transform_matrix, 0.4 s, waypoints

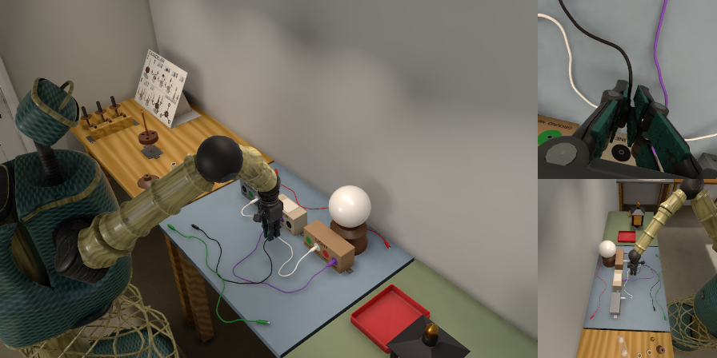R 683 -114 70, 0 -1 -100, -23 97 -1, 11. Camera 212 -1362 1335, 28 74 -61, 92 -39 -6
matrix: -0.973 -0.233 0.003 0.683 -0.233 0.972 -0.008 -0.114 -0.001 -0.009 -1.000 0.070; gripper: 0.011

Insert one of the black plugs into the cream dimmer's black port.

matrix: -0.968 -0.250 0.005 0.683 -0.250 0.968 0.004 -0.108 -0.006 0.003 -1.000 0.066; gripper: 0.000
